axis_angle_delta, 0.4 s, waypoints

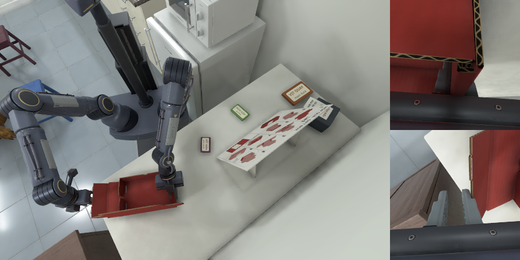R 507 -262 82, 9 -1 -100, 7 100 0, 20. L 552 85 23, 57 -4 -82, 6 100 0, 9. Base. Camera 670 210 920, -41 3 -91, 21 97 -6

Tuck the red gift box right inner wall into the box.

right position: 1.8 5.7 3.3; rotation: -0.09 -1.00 0.00 14.2; gripper: 2.3
left position: 0.2 0.0 -0.5; rotation: -0.08 -0.99 0.12 1.7; gripper: 0.8
base: 0.0 0.0 0.0
